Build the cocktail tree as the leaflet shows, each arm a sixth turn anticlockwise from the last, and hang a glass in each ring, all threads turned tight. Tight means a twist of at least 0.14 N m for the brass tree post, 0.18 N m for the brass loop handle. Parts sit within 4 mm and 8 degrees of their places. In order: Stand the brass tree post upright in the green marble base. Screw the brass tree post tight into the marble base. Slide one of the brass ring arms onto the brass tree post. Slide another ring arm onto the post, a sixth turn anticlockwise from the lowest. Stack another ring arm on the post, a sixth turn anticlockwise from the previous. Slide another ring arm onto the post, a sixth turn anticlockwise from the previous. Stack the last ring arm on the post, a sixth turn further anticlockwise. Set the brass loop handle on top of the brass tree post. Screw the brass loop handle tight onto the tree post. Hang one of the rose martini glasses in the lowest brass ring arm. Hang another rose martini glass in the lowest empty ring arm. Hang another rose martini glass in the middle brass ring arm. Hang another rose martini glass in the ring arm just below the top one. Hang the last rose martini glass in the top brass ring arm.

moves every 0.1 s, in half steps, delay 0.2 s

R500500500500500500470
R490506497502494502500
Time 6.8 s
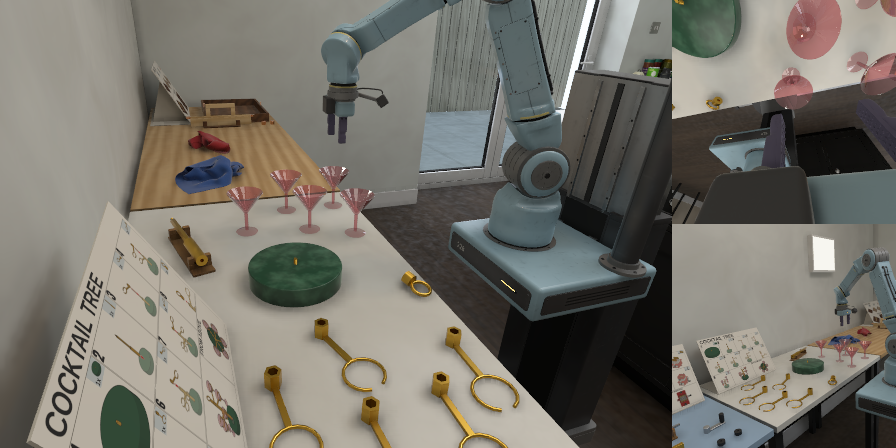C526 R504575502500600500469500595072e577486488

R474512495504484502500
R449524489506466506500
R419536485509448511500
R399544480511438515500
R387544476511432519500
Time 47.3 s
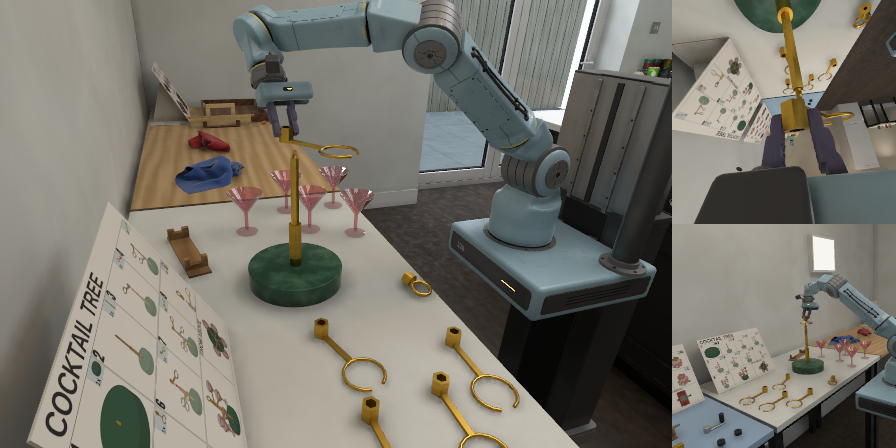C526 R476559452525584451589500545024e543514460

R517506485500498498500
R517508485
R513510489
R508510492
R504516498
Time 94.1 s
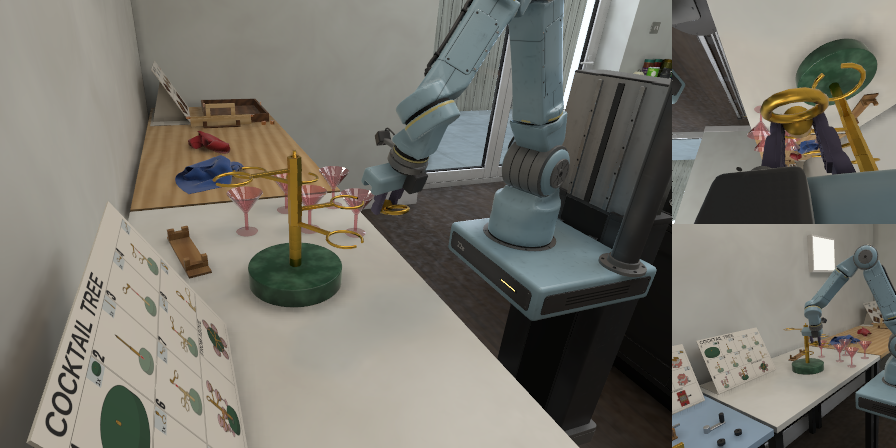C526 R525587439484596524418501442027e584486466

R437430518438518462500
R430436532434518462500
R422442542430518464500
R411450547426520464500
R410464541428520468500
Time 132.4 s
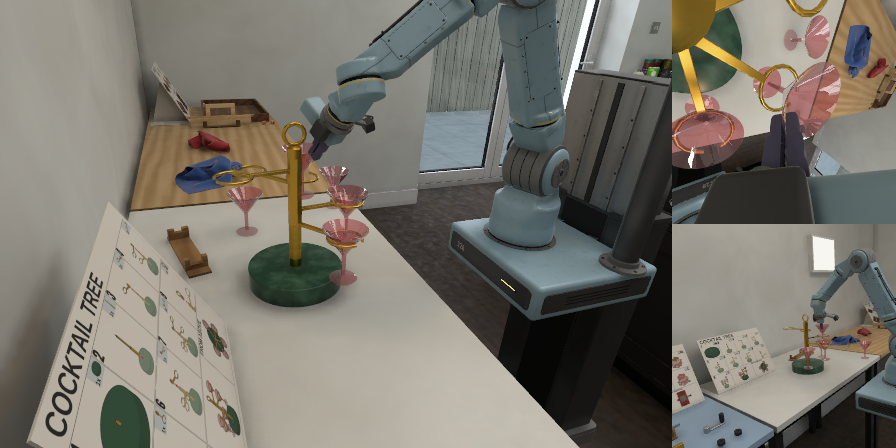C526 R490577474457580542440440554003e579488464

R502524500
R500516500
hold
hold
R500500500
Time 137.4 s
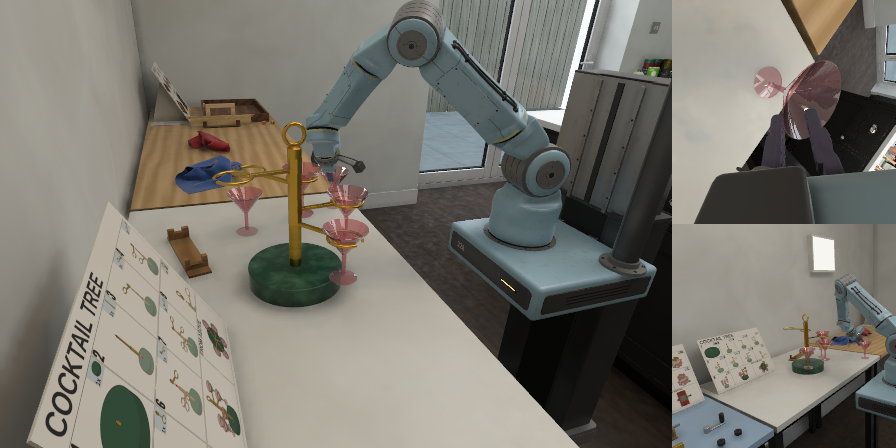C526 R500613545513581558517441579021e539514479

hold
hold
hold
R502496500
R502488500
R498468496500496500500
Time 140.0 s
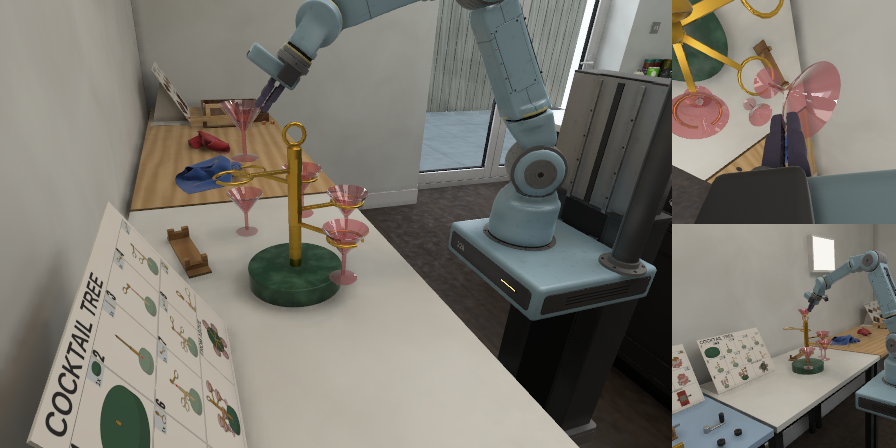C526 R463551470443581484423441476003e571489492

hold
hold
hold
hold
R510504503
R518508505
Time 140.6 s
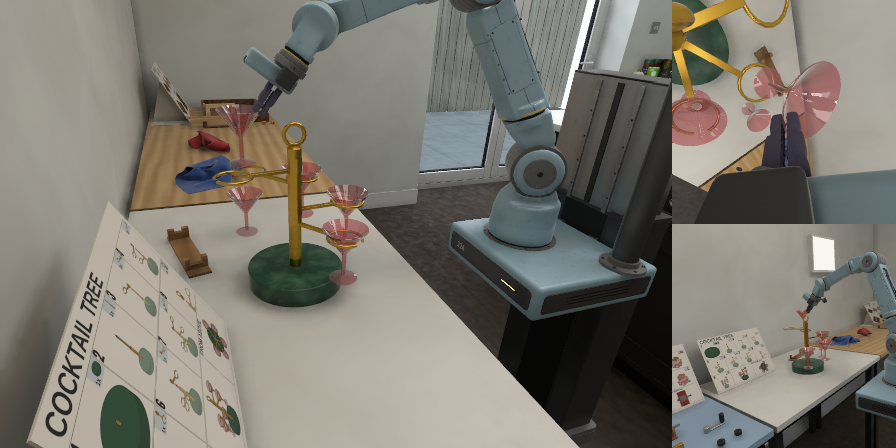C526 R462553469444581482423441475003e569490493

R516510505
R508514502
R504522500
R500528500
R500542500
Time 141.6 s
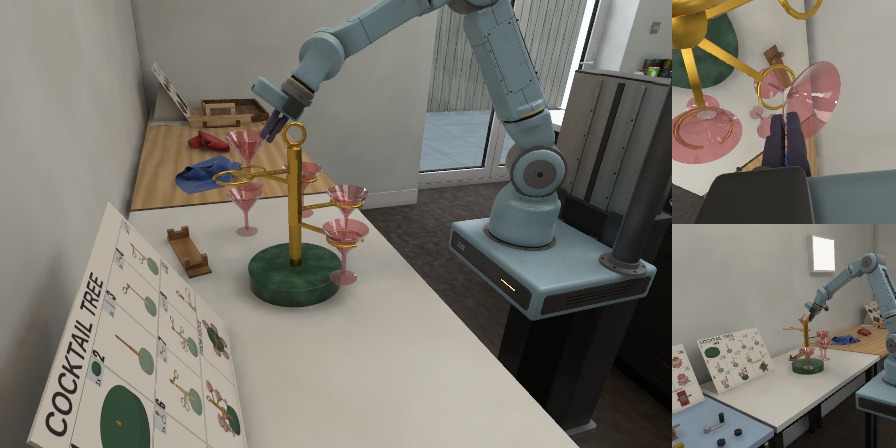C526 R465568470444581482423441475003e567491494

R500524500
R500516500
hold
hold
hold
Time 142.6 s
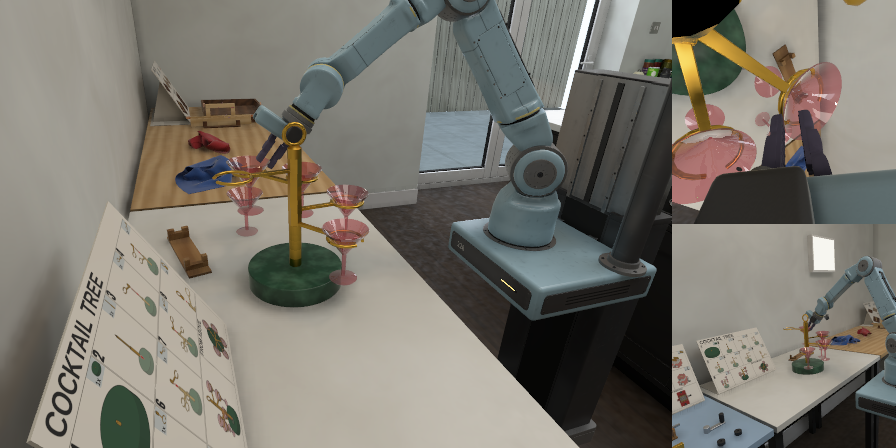C526 R465580470444580482424441475021e562494495

R528472536500496500500
R513492559500490498500
R496514580500486498500e494518574
R481532597500482500500e481534591
R476538601500480500500
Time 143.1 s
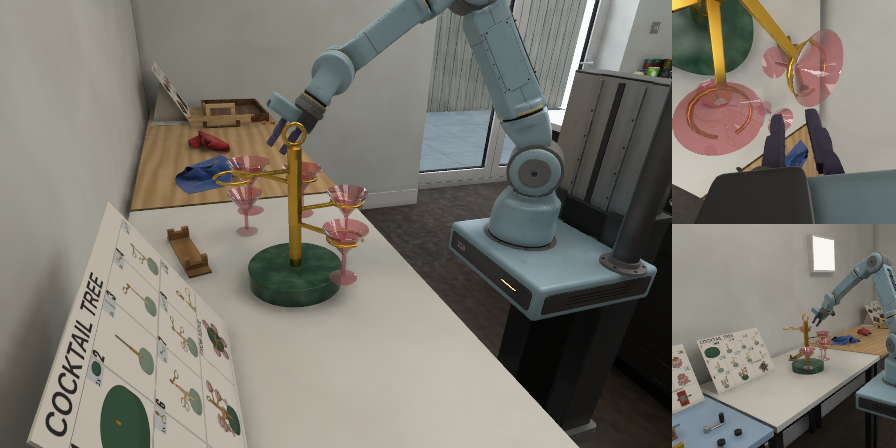C526 R471575480445581479425441471022e569491503

R472544605498480500500
R474550599498480500500
R477562591500482500500
R480574577500482500500
R479580555500484500500
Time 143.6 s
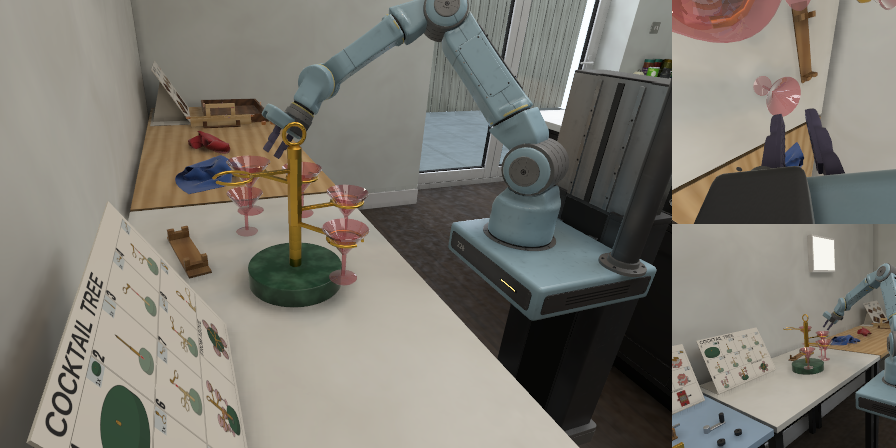C526 R464587508449580469431441458022e563504529

R480574531500488500500
R483556509500492500500
R488534499
R494514496
hold
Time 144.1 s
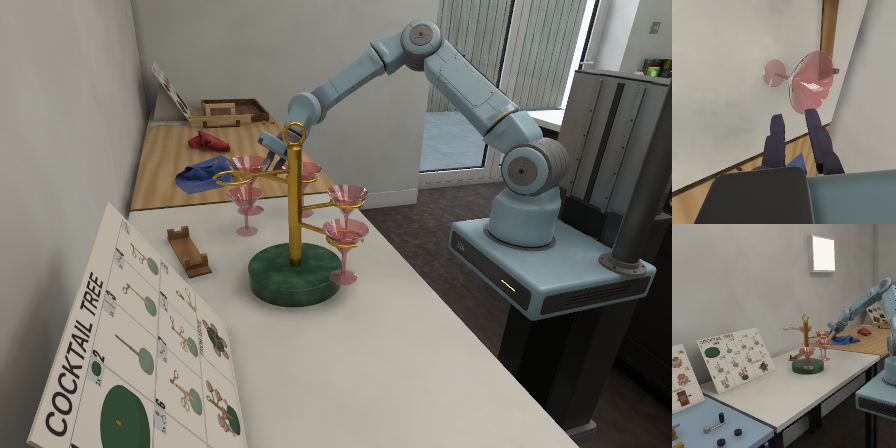C526 R459605518454581463437441450022e555522545

hold
hold
R494506498
R486514493
R483522489
R483526487
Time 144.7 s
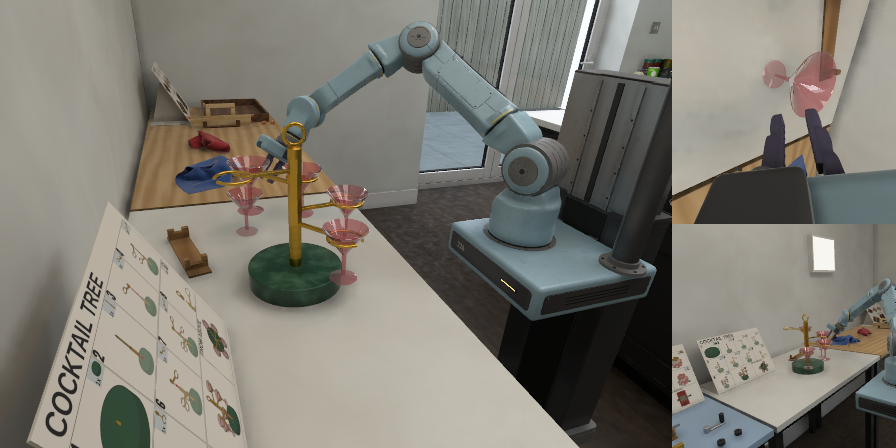C526 R458607517453581464437441450022e553524544

R481524487
R481518485
R487510489
R492504496
hold
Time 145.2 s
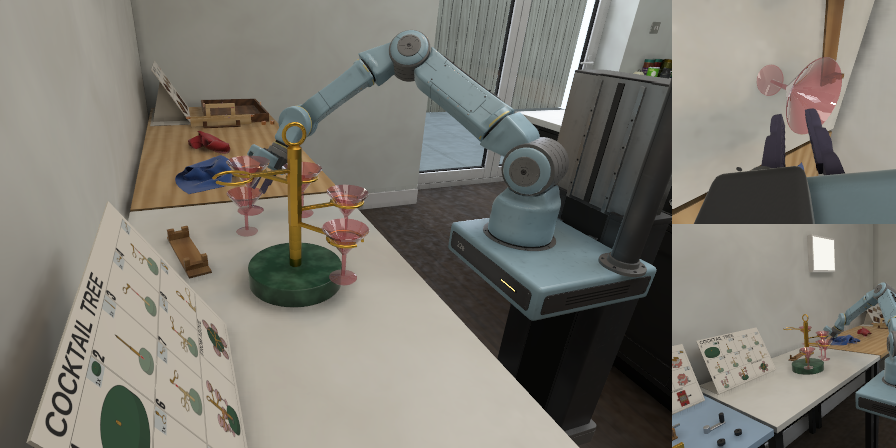C526 R453613514454581463436441450022e547529542

hold
hold
R500500500500500500478
hold
hold
hold
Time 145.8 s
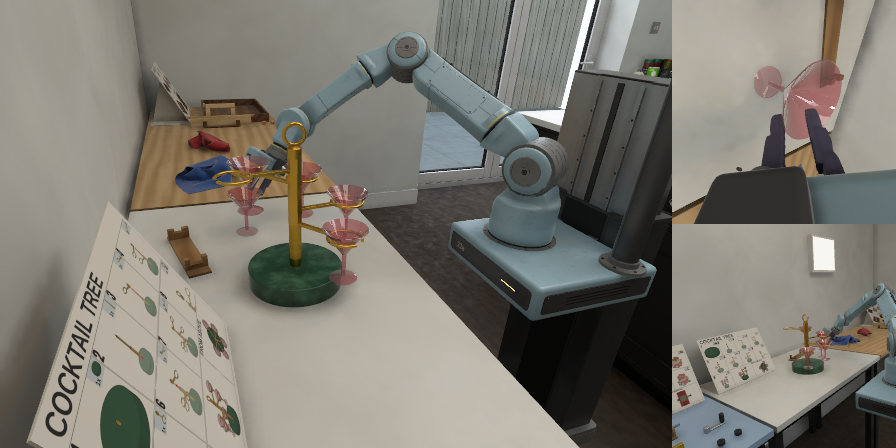C526 R452613513453581464436441450021e547530542

hold
hold
R502496500
R502490500
R498470498
R494446494
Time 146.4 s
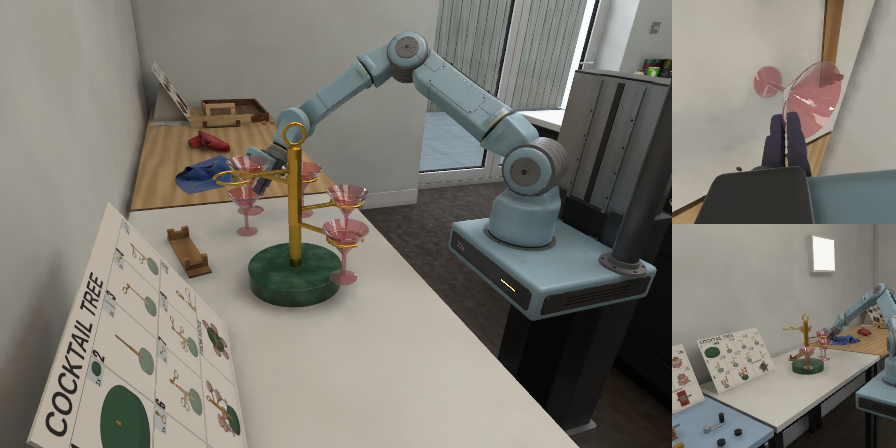C526 R453613513453581464436441450004e547529542

R489424483
R480408469
R471402454500504500500
R465400444500510500500
R465402440500520500500
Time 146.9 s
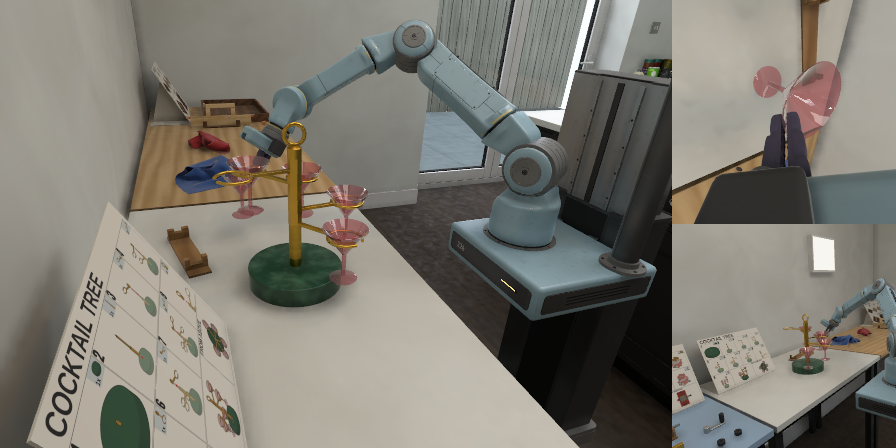C526 R450597510453581464436441450003e549522537

R469402438500530500500
R476404433500540502500
R482408429502548502500
R490414425502552500500
R500420422500554500500
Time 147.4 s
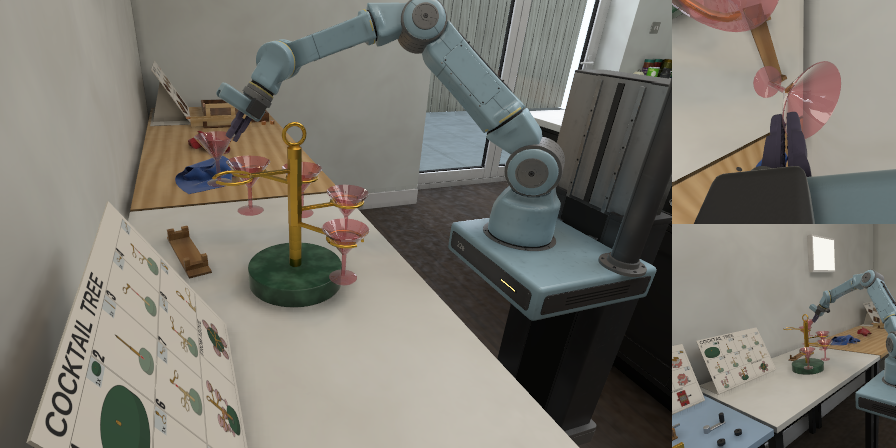C526 R442571493447581475427441466004e548509514

R512432423500552502500
R520444421500550502500
R529456417502550500500
R535466412502552498500
R541472404500554500500
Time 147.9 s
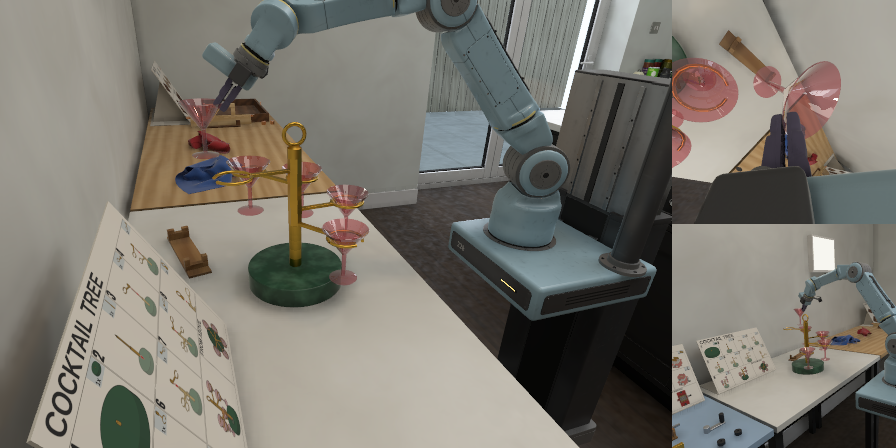C526 R443550472441581502419441504004e554499484

R544482398500554500500
R544490398502554498500
R537500408502546498500
R530510422502536498500
R519516451502524498500
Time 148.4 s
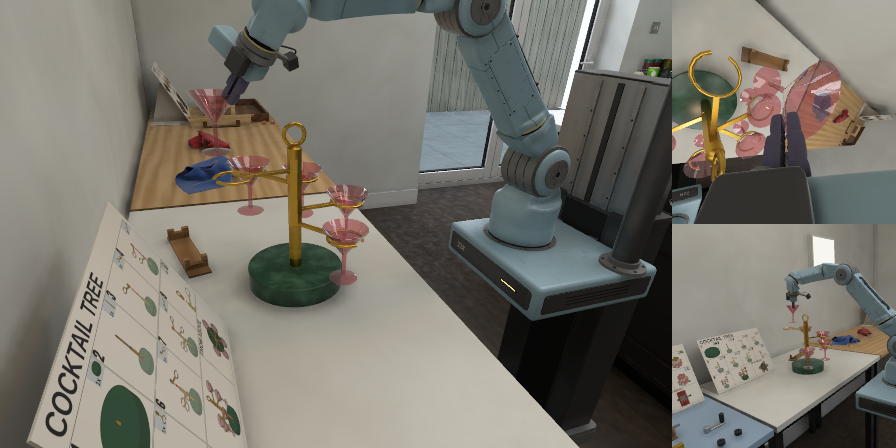C526 R454543445449581530431441542004e557502459

R509520476502512498500
R502514496500504500500
R500506500
hold
hold
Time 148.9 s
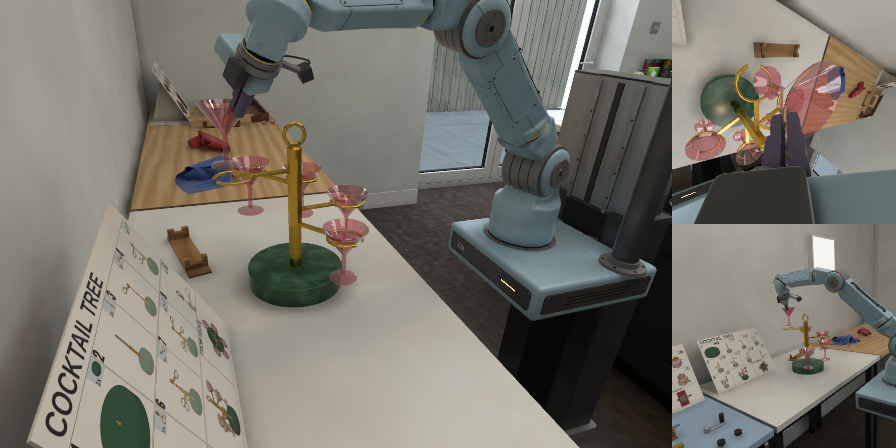C526 R459546434456581540440441554004e556507448

R504502496
R511504491502500498500
R513504487502502498500
R513506487
R508508492
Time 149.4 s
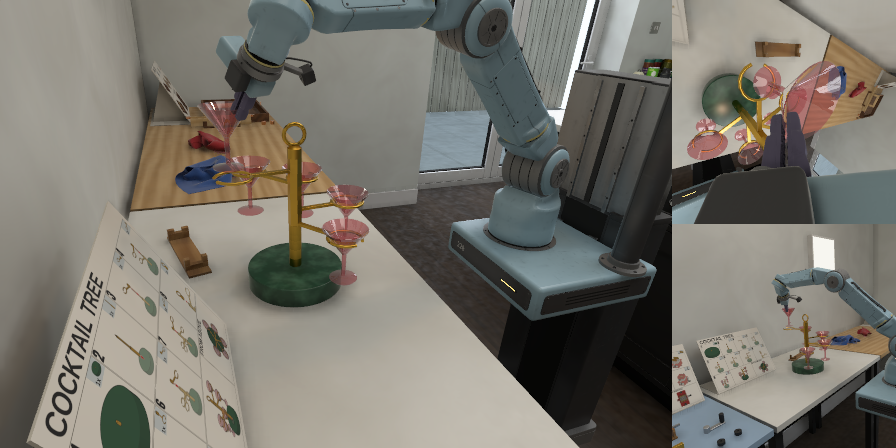C526 R460547432457581540440441554004e556507447

R504510496
R500520498
R500530498
R502540500
R502552500
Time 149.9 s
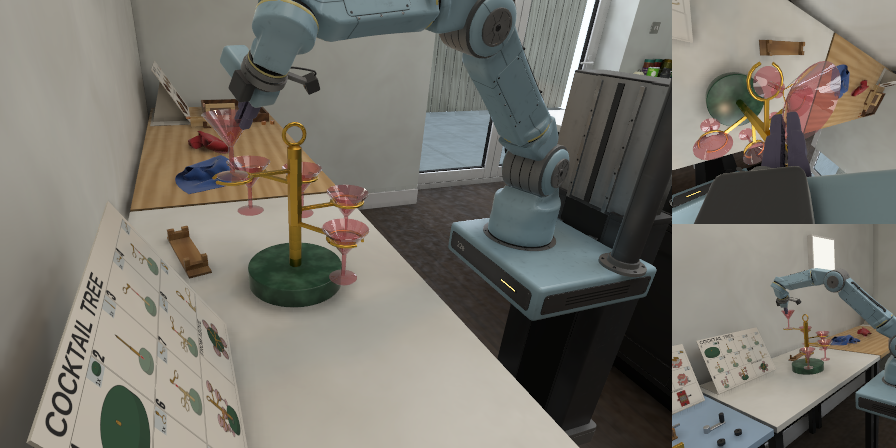C526 R462550431457581541440441554003e557507446

R500570500
R500580498
R500566498
R500540500
R500524500
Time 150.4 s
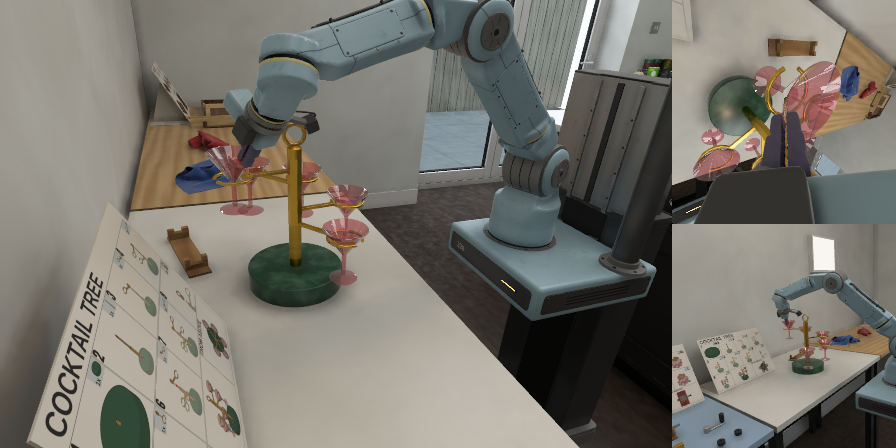C526 R462568430458581541440441554003e557509445

R500516500
hold
hold
R500502502
R502502500500500500524
hold
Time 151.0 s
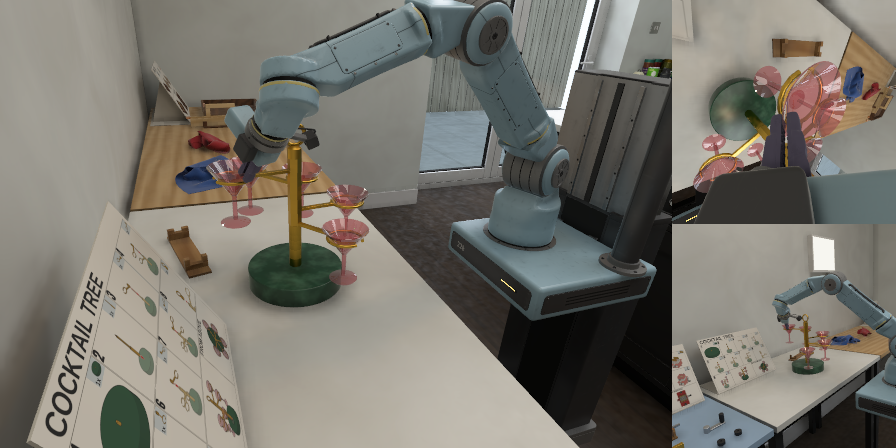C526 R462573430457581541440441554003e556510444

R504496496
R511486489
R519470481
R525450475
R525432477
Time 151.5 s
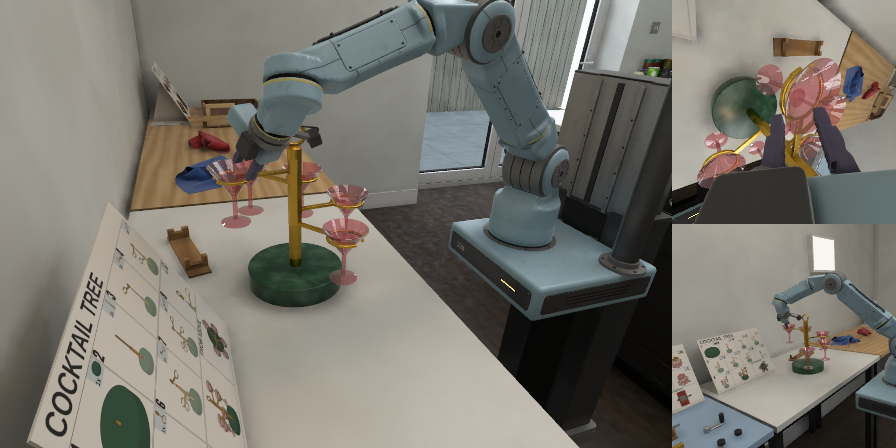C526 R464571429457581541440441554030e557509444

R521422481
R513430487
R506450492
R502470496
hold
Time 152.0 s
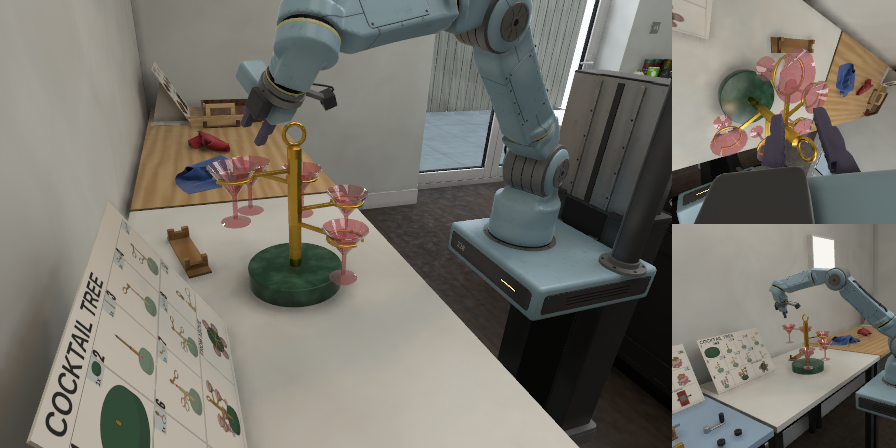C526 R469553424457581541440441554030e562505443

hold
hold
hold
hold
hold
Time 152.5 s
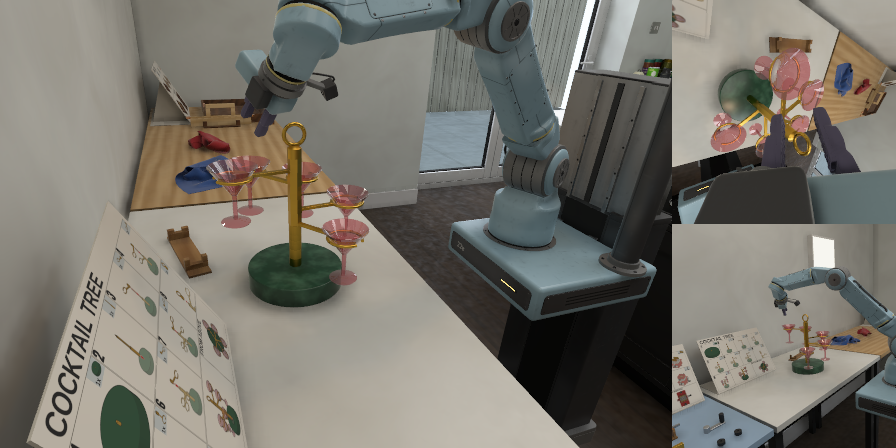C526 R469551423457581541440441554030e563505443

hold
hold
hold
hold
hold
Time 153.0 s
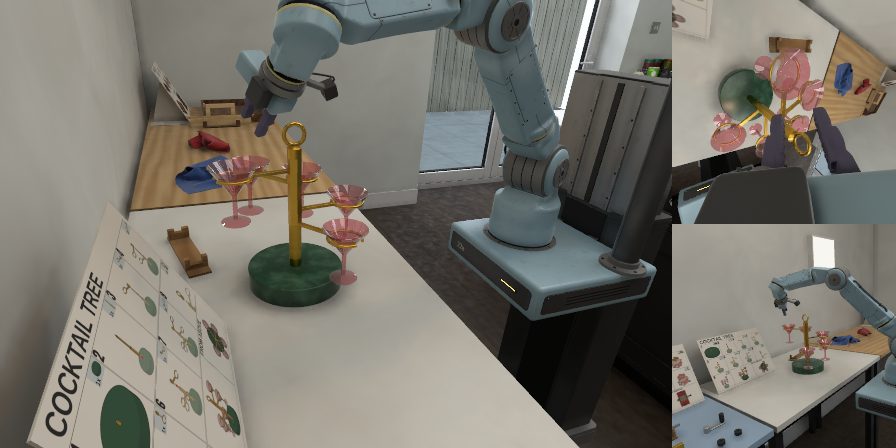C526 R469551424457581541440441554030e563505443

done
